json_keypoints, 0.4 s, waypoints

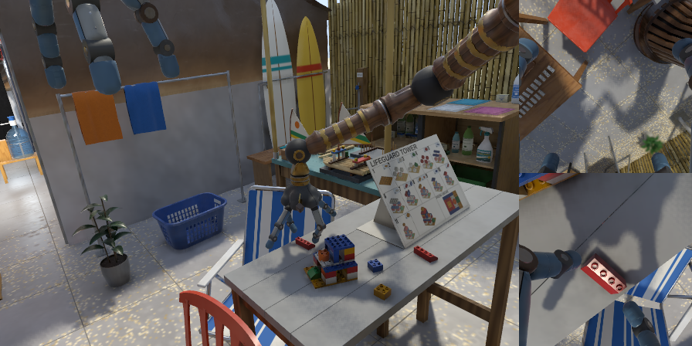R 692 -159 49, 0 0 -100, 100 -4 0, 79, tips 0 -52 179, 146 0 158, 0 46 179, -146 0 158. L 368 479 633, 0 0 -100, 0 -100 0, 195, tips 0 110 179, 110 0 179, 0 -110 179, -110 0 179. Base. Camera -65 572 642, 75 -57 -33, -63 -77 -10
{"right": {"points": [692.1, -159.1, 169.1, 642.5, -157.6, 49.2, 741.3, -161.1, 49.0], "thumb": [0.0, -52.0, 178.8], "index": [145.6, -0.1, 157.8], "middle": [0.0, 46.3, 178.8], "ring": [-145.8, -0.2, 157.8]}, "left": {"points": [367.7, 478.8, 753.5, 367.8, 370.9, 633.6, 368.1, 586.3, 633.3], "thumb": [0.0, 109.8, 178.8], "index": [109.9, 0.0, 178.8], "middle": [0.0, -109.9, 178.8], "ring": [-109.8, 0.0, 178.8]}, "base": [0.0, 0.0, 0.000]}

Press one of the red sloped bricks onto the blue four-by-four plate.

{"right": {"points": [692.2, -159.4, 149.0, 645.3, -158.3, 29.1, 738.9, -161.5, 29.0], "thumb": [0.0, -46.6, 178.7], "index": [146.1, -0.1, 157.8], "middle": [0.0, 45.2, 178.6], "ring": [-146.4, -0.2, 157.5]}, "left": {"points": [367.8, 479.1, 753.4, 367.9, 371.0, 633.7, 368.1, 586.4, 633.0]}, "base": [0.2, 0.0, 0.000]}
